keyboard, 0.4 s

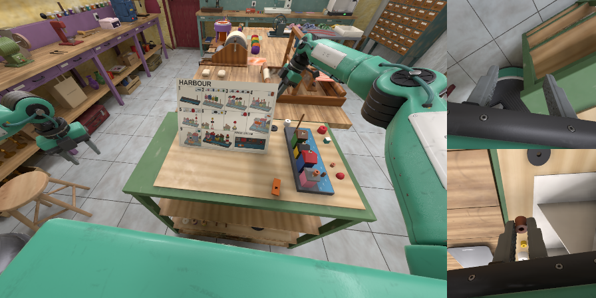R 252 374 654, -35 94 1, 1 1 -100, 15. L -502 434 333, 0 100 1, 73 -1 68, 59. Base. Camera 557, 0 76 65, 100 0 0

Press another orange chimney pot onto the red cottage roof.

R> d80 r24 s39 q12 x15
